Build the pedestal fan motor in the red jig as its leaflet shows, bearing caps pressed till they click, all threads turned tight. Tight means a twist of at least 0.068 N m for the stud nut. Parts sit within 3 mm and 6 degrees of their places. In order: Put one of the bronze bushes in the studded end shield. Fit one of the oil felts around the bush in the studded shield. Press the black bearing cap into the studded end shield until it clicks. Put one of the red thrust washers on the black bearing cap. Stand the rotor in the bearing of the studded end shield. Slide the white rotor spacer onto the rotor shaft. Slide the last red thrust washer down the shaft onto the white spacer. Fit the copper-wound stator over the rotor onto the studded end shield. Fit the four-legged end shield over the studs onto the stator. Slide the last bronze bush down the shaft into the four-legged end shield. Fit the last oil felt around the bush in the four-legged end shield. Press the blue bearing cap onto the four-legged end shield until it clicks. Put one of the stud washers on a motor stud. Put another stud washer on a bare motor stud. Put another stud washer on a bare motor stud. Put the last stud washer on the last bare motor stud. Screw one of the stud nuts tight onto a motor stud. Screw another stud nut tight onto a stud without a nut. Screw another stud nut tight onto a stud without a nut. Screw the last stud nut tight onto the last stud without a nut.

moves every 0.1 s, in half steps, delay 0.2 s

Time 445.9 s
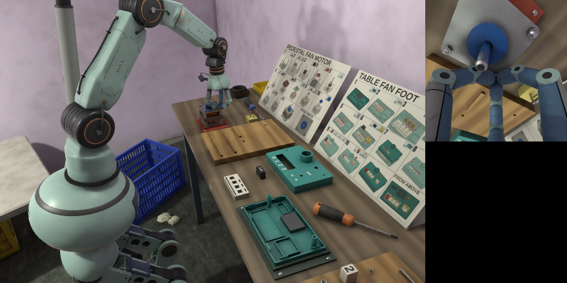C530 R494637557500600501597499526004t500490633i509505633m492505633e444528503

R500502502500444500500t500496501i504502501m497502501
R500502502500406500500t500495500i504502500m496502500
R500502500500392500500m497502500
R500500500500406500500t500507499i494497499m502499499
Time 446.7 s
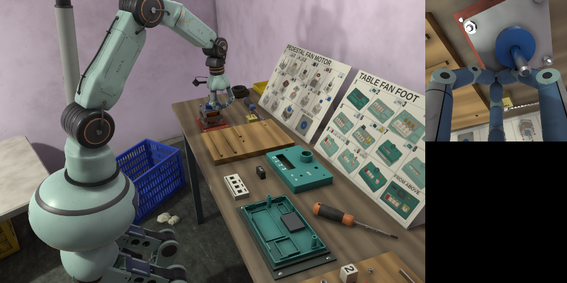C530 R494637557500600501559499580006t500490634i509505634m490506633e444528503

R502502500500610500500
R502502500500596500500t500503498i496498497m503498498
R502502500500552500500t500501500i499499500m501500500
R502502500500500500500t500498501i502501501m499502501
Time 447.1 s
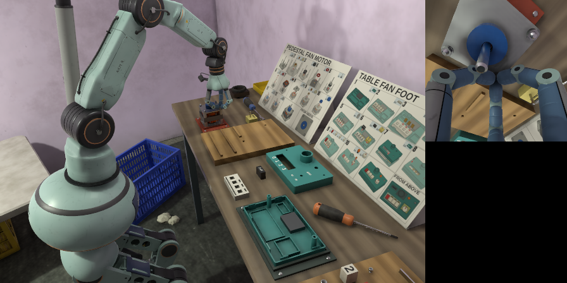C530 R494637558501600501597499526005t500490633i509505633m490505632e444528503

R502502500500444500500t500496500i504502500m497503500
R500502500500406500500m497502500
R500500500500392500500t500498500m499501500
R500500500500404500500t500506499i495497499m504497500
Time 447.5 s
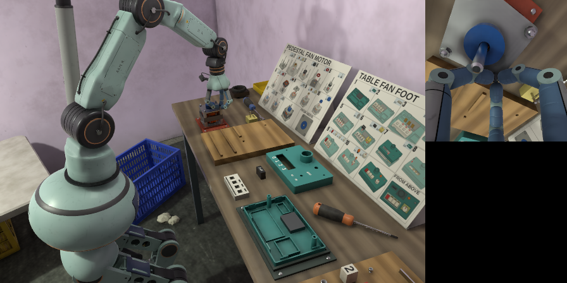C530 R494637558501600501592499540010t500487633i511506633m489507633e444528503

R500500500500448500500i495498499
R500500500500502500500i495498500m504497500
R500500500500558500500t500501499i499499499m501499499
R500502500500594500500t500504497i494497496m505497496
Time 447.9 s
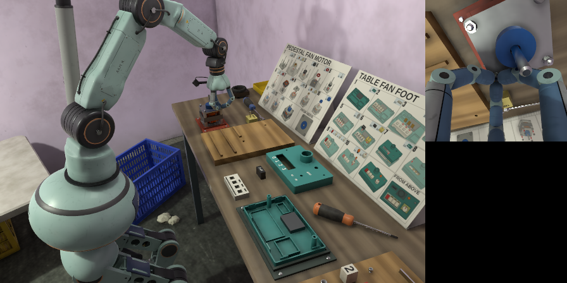C530 R494637557500600501559499580006t500489634i510505633m491505633e444528503

R500502500500608500500
R500502500500596500500t500503498i496498497m503498497
R502502500500552500500t500501500i499500500m501500500
R502502500500498500500t500498500i501501500m499501500
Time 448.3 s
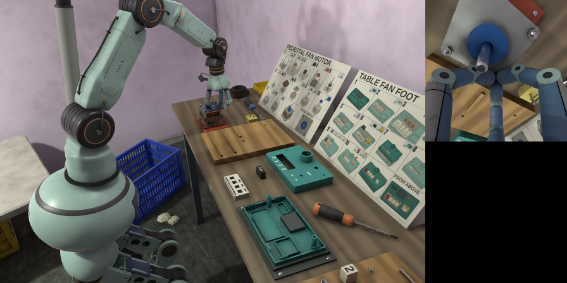C530 R494637557501600501597499525006t500489633i510505633m491506633e444528503

R502502500500444500500t500496500i503502500m497502500
R500502500500406500500t500497500
R500500500500390500500
R500498500500402500500t500506500i495498500m504497500
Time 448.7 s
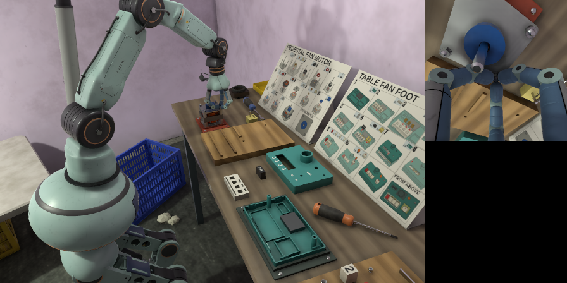C530 R494637557501600501588499548011t500486633i512506633m489507633e444528503

R500500500500448500500t500506499
R500500500500502500500t500506499i495497499
R500500502500558500500t500501499i498499499m501499499
R500502502500596500500t500504497i494496495m505497496
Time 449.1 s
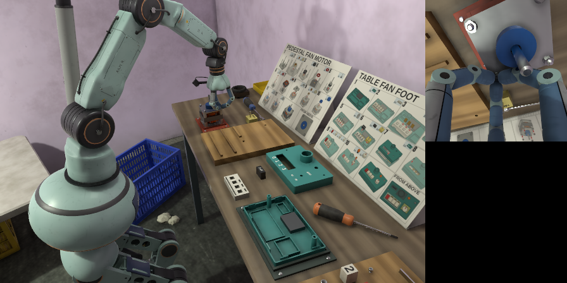C530 R494637557500600501562499579005t500490633i510506634m491505634e444528503

R500502500500608500500
R500502500500598500500t500505497m505497496
R502502500500556500500i494497496m506497496
Rt500506497i493496495m507496495
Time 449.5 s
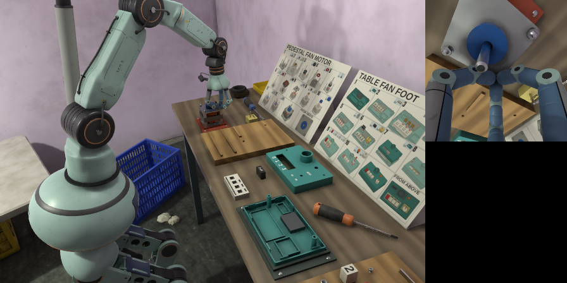C530 R494637557501600501597499525004t500490633i509505633m491505633e444528503

hold
Rt500507496i492496494m508495494
Rt500505497i494497496m506497496
R500502500500496500500t500501499i499499499m501499499
R500502500500480500500t500498500i501501500m499501500
R502502500500440500500t500496500i503502500m497502500
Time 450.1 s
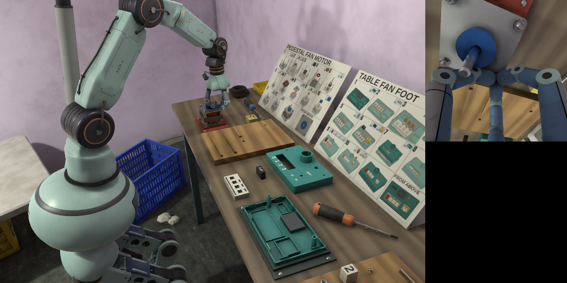C530 R494637557501600501600499510004t500490633i509505633m491505633e444528503

R502502500500404500500m497502500
R500502500498392500500
R500500500498404500500t500506500i495497500m505497500
R500500502500450500500t500506500i495497500m505497500
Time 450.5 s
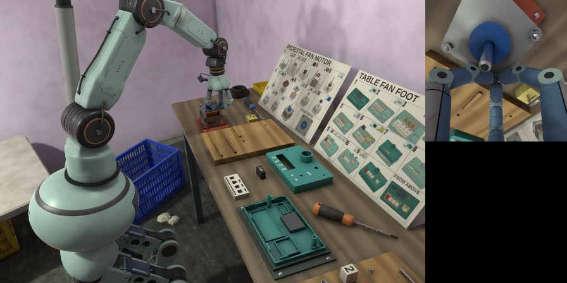C530 R494637557501600501587499549010t500487633i511506633m489506633e444528503

R500500500500504500500t500506499i495497499
R500502500500558500500t500502498i497498498m502499498
R500502500500596500500t500504496i494496494m505497495
R500502500500610500500i494496495
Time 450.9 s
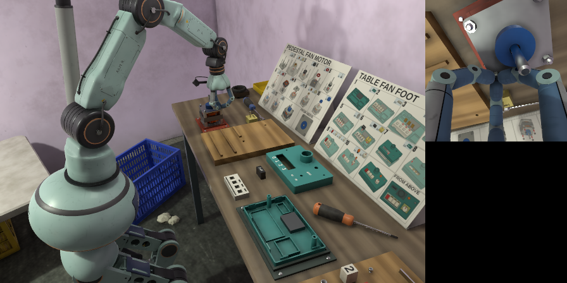C530 R494637557501600500562499579005t500489634i510506634m492505634e444528503

R500502500500596500500t500503498i496498497m503498497
R500502500502552500500t500501500i499499500m501500500
R500502500500498500500t500498501i502501501m499501501
R500502500500442500500t500496501i504502501m497502501
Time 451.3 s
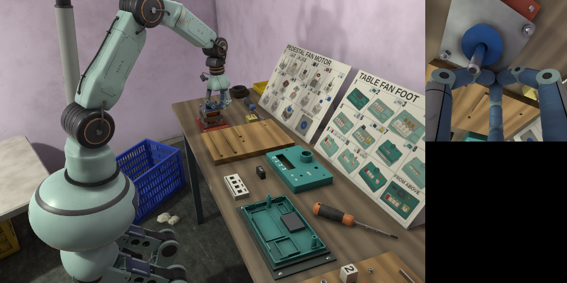C530 R494637557501600500598499517005t500489633i509506633m491505633e444528503

R500502500500404500500
R500500500500390500500
R500500500500404500500t500507499i494496499m506497499
R500500500500450500500i494496499m506497499
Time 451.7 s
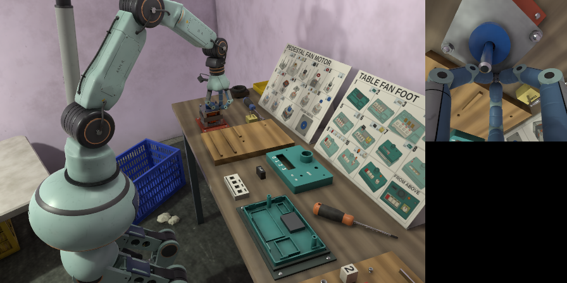C530 R494637557501600501582499558012t500486634i512507634m489506634e444528503

R500500500500500500500t500507499i494496499m506497499
R500500500500556500500t500503497i496497496m504498496
R500502502500596500500t500504495i494496494m506496494
R500502502500610500500
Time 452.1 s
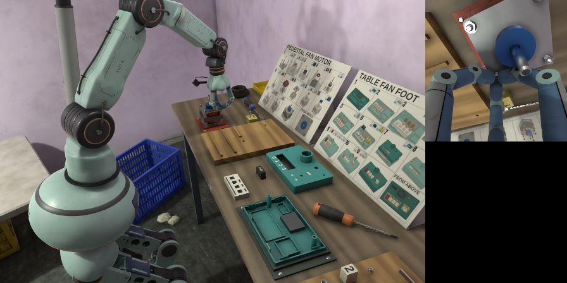C530 R494637557501600501562499579005t500490635i510506635m491505635e444528503

R500502500500596500500t500503498i496498497m504498497
R500500500500550500500t500501500i499500500m501500500
R500500500500498500500t500499501i501501501m499501501
R500502500500444500500t500496501i503502501m497502501
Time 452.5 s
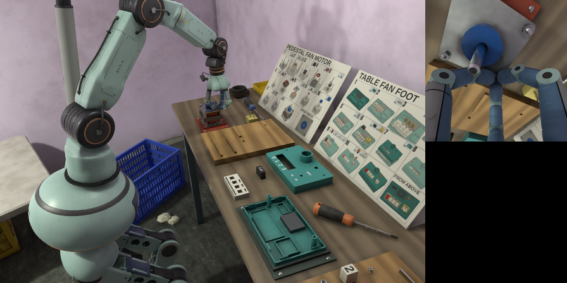C530 R494637557501600501599499513006t500489633i510505634m491505633e444528503

R500502500500406500500i504503500m496503500
R500500500500392500500t500497500
R500500500500408500500t500507498i493496498m506496498
R500500500500452500500i494496498m505496499
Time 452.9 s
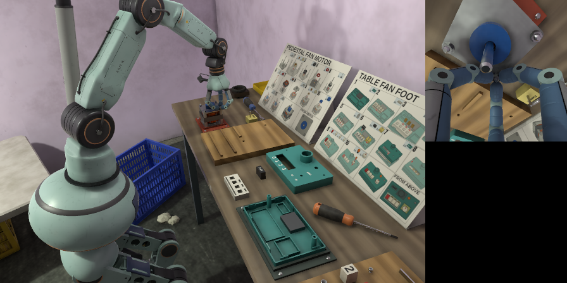C530 R494637557501600501587499549011t500486634i512507634m489507634e444528503

R502500500500502500500m505496499
R502500500500554500500t500502498m502499498
R500502502500590500500t500504496i494497495m505497495
R500502502500602500500
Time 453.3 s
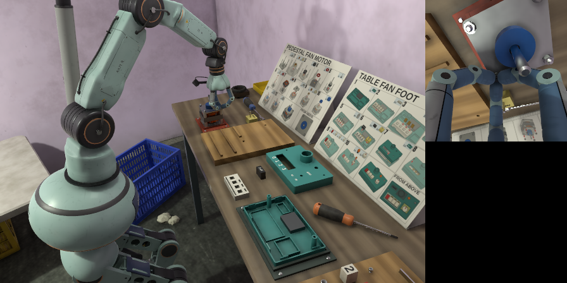C530 R494637557501600501567499575005t500490634i510505634m491505634e444528503

R500502500500592500500t500502499i496499498m503498498
R502502500500548500500t500501500i499500500m501500500
R502502500500498500500t500498501i502501501m499501501
R500502500500446500500t500496500i504502500m497502500
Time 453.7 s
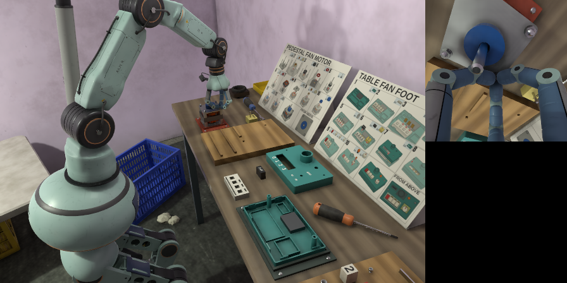C530 R494637557501600501599499517004t500490633i510505633m491505633e444528503

R500502500500412500500
R500502500500398500500
R500500500500410500500t500506500i495498500m504497500
R500500500500454500500t500506500m504497500
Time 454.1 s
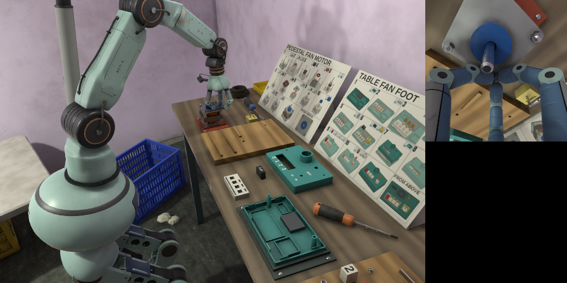C530 R494637557501600501587499550010t500487633i512506633m489506633e444528503

R500500500500502500500m504497500
R500500500500552500500t500502498i498499498m502499498
R502502502500590500500t500504496i494497495m506497495
R502502502500604500500
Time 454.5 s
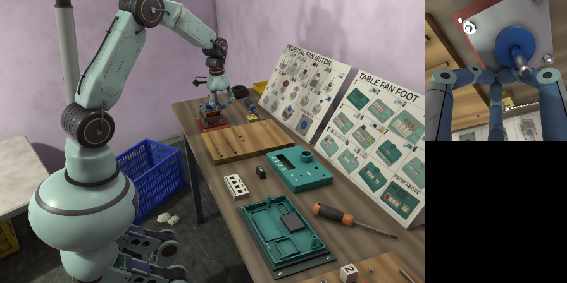C530 R494637557501600501566499575006t500490634i510505634m491505634e444528503

R500502500500592500500t500503498i496498497m503498497
R500500500500550500500t500501500i499500500m501500500
R500500500500500500500t500499501i502501501m499501501
R500500500500446500500t500496501i504502501m497502501
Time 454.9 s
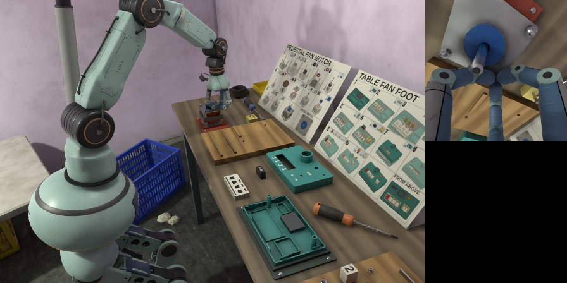C530 R494637557501600501598499522005t500489633i510505633m491505633e444528503

R500502500500410500500
R502502500500400500500t500497500i502501500m498502500
R502500500500412500500t500507499i494497499m506497499
R500500500500454500500t500507499m506497499
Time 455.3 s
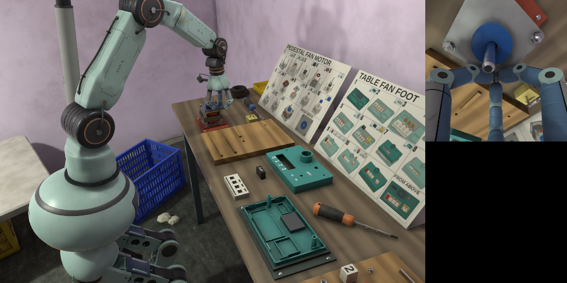C530 R494637557501600501586499551011t500486634i513506634m489506634e444528503

R500500500500502500500t500506499i494497499
R500500502500554500500t500502498i497499497m502499498
R500502502500590500500t500505496i494497494m505496495
R500502500500602500500
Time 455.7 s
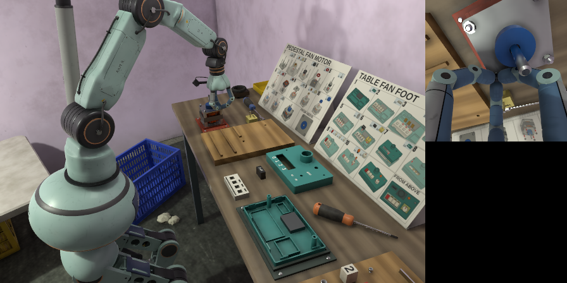C530 R494637557501600501563499578006t500490634i510505635m491505634e444528503

R500502500500590500500t500503498i496498498m503498498
R500502500500548500500t500500501i499500500m500499500
R500502502500498500500t500498501i502501501m498501501
R500502502500446500500t500495501i504503501m496502501
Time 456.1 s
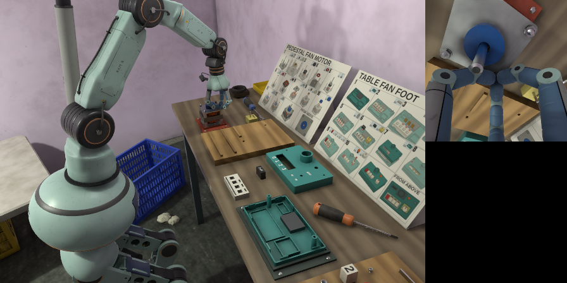C530 R494637557501600501599499517004t500490633i510504633m492505633e444528503

R500502500500410500500
R500502500500398500500
R502500500500410500500t500507498i494497499m505496499
R502500500498454500500i494497499m506496499
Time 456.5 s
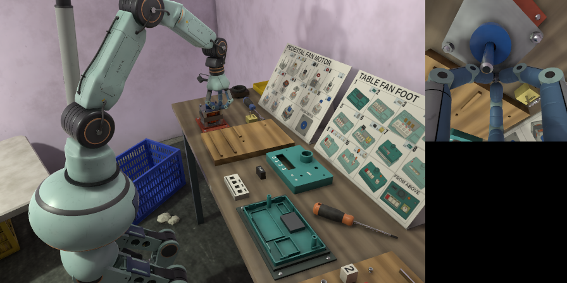C530 R494637558501600501586499550011t500486634i513507634m489507634e444528503

R500500500500502500500i494497499
R500500500500552500500t500502498i497499498m502499498
R500502500500590500500t500505496i494497495m506497495
R500502502500604500500
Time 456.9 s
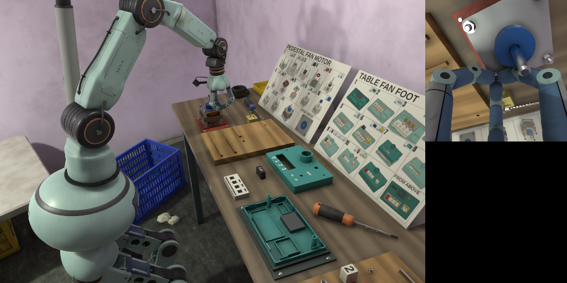C530 R494637557501600501566499575005t500490634i510506634m491505634e444528503

R500502500500590500500
R500502500500552500500i494496495m507497495
hold
Rt500506495i493495494m508496494
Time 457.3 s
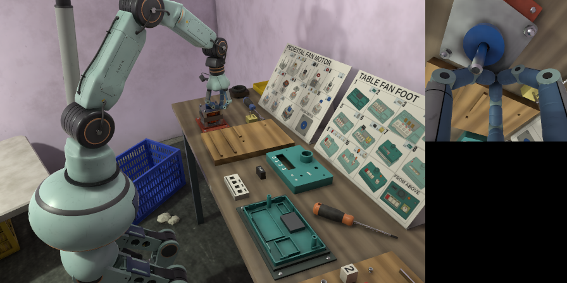C530 R494637557501600500598499521005t500489633i509506633m491504633e444528503

hold
Rt500505497i495496496m506497496
R500500500500498500500t500501500i499499500m502500500
R500500500500482500500t500498500i502501500m499501500
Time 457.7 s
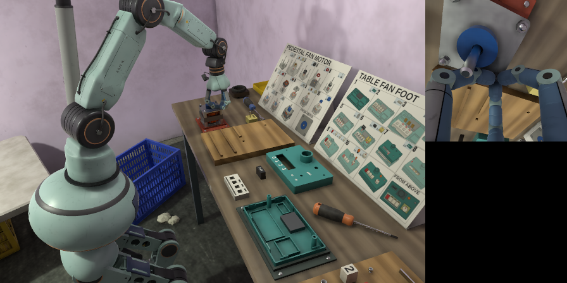C530 R494637557501600500599499514004t500490633i509506633m491504633e444528503

R500502500500444500500t500496500i504502500m497502500
R500502500500412500500
R500500502500398500500i502501500
R500500502500410500500t500506500i496497500m505498500
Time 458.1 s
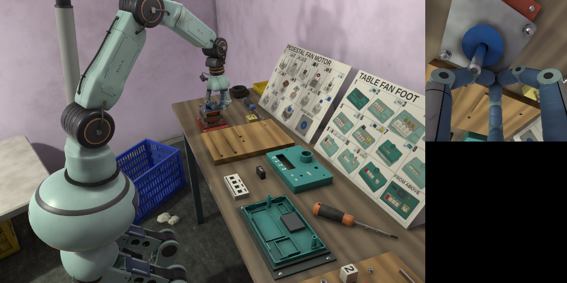C530 R494637557501600500594499533007t500488633i510507633m490505633e444528503

R500500500500452500500t500506500
R500500500500502500500t500506500i495497500
R500500500500552500500t500501499i499499499m502499498
R500502500500588500500t500504496i495497495m506496494
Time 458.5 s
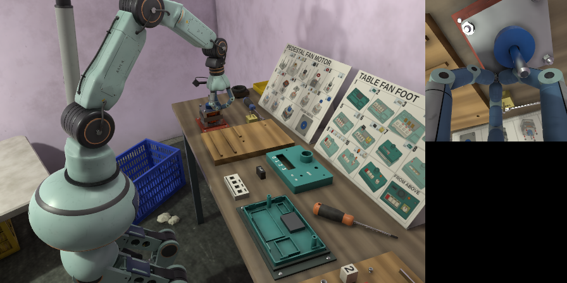C530 R494637557501600501561499579006t500490634i510506634m491505634e444528503

R500504500500604500500
R500502500500590500500t500503498i496498497m504498497
R500502500500548500500t500501500i499500500m501500500
R502502500500498500500t500498501i501501501m499501501
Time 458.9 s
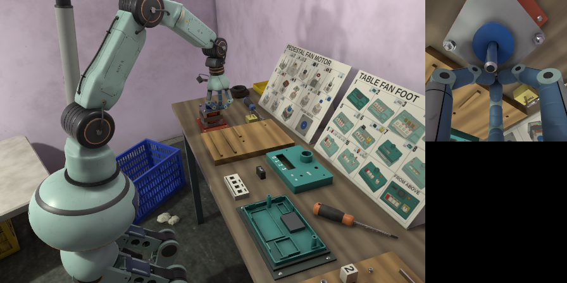C530 R494637557501600500596499528005t500489633i510506633m491505633e444528503

R502502500500446500500t500496501i503502501m497502501
R500502500500410500500i504502501m496502501
R500500500500398500500
R500498502500410500500t500507499i494497499m506497499
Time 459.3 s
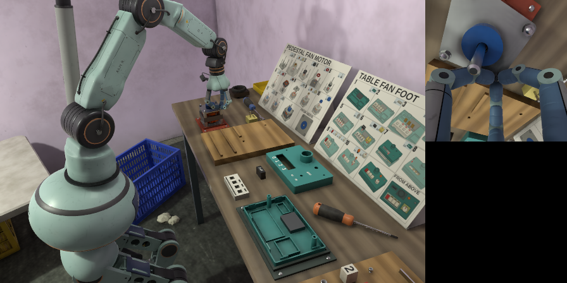C530 R494637557501600500591499541010t500487634i511507634m490506634e444528503

R500500500500452500500i494497499m506497499
R500500500500502500500i494497499m506497499
R500500500500554500500t500502498i498498498m503498498
R500502502500590500500t500504496i494496495m506496495
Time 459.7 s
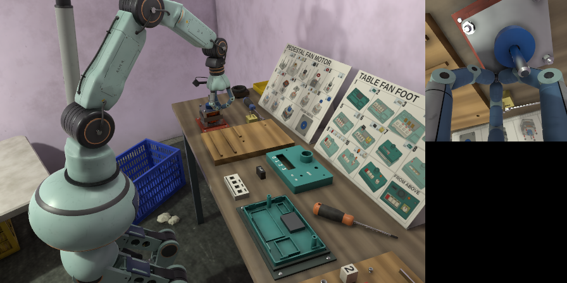C530 R494637557501600501560499580006t500490634i510506634m491506634e444528503

R500504502500602500500
R500504500500592500500t500503498i496499497m503497497
R500502500500548500500t500501500i499500500m500499500
R500502500500498500500t500498501i502502501m498501501
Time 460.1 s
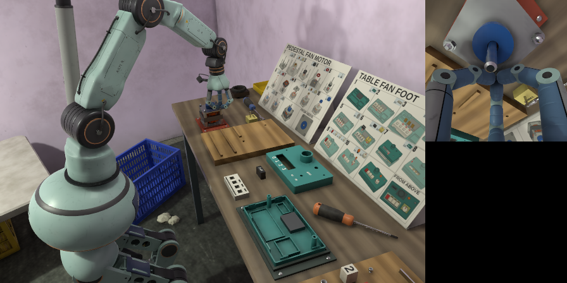C530 R494637557501600500596499528004t500490633i510504633m492505633e444528503

R500502500500448500500t500496501i504503501m496502501
R500502500500412500500t500495501m496503501
R500502500500400500500m497502500
R500500500500412500500t500507498i494497498m506496498
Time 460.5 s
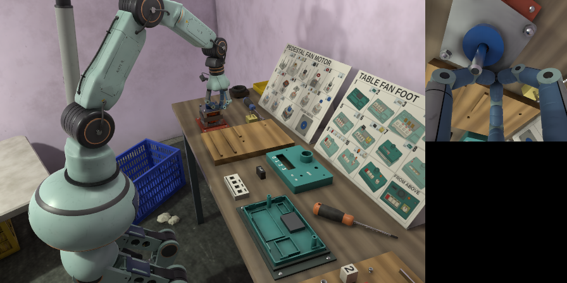C530 R494637557501600500594499534008t500489634i511506634m490506634e444528503

R500500500500452500500t500507498m506496498
R502500500500502500500t500507499i494497499
R500500502500554500500t500501499i498499499m502498498
R500502502500588500500t500504496i494497495m506496495
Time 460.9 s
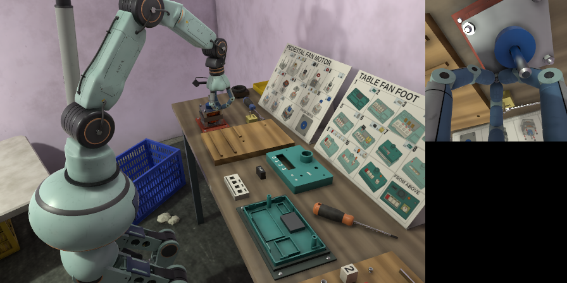C530 R494637557501600501560499580005t500490634i510505633m491506634e444528503

R500502500500602500500
R500502500500590502500t500503498i497498497m504498497
R500502500500550500500t500501500i499500500m501500500
R500502500500498500500t500498501i502501501m499502501
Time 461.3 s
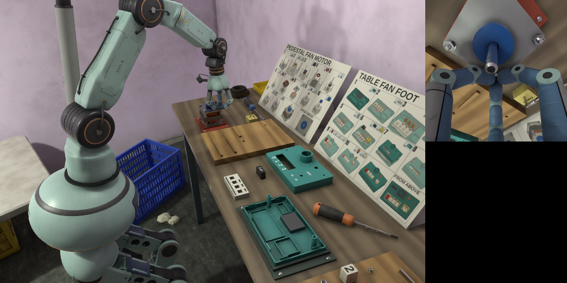C530 R494637557501600501593499537005t500490633i510505633m491505633e444528503

R500502500500446500500t500496501i504502501m497503501
R502502500500412500500m496503501
R500500500500400500500t500497500m497502500
R500500500500412500500t500507499i494497499m506496499
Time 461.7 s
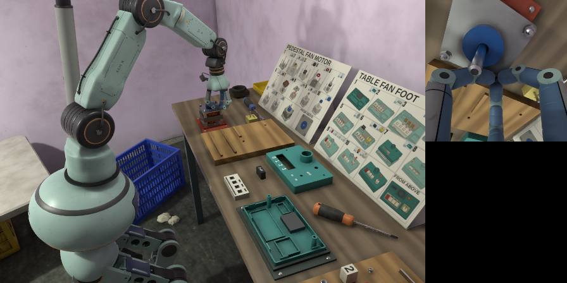C530 R494637557501600501594499533008t500488634i511506634m490506634e444528503

R500500500500452500500t500507499i494497499m506496499
R500500500500500500500i494497499m506496499
R500500500500554500500t500502498i497498497m504498497
R500502502500590500500t500504496i494497495m506496494
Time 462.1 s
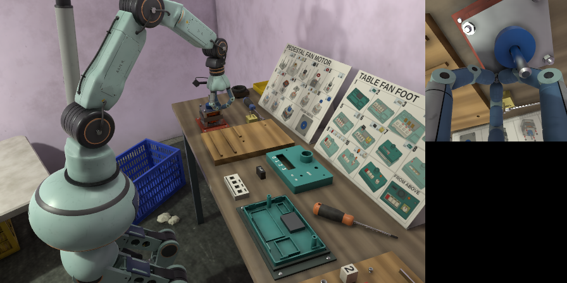C530 R494637557501600501560499580006t500490634i510506634m491506635e444528503

R500502502500602500500
R500502500500590500500t500503498i496498497m504498497
R500502500500548500500t500501500i499500500m501500500
R500500500500498500500t500499501i502501501m499501501
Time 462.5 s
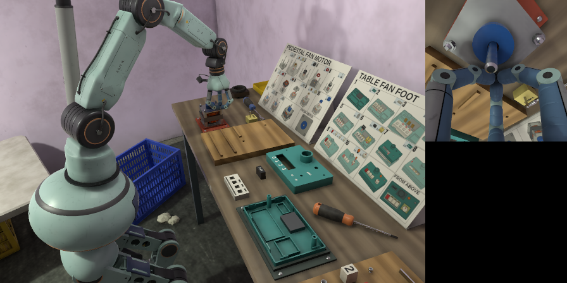C530 R494637557501600501593499536005t500490633i510505633m491506634e444528503

R502502500500446500500t500496501i503502501m497502501
R500502500500410500500t500496500i504502500m496502500
R500500500500400500500
R500500500500412500500t500507498i494497498m506496498
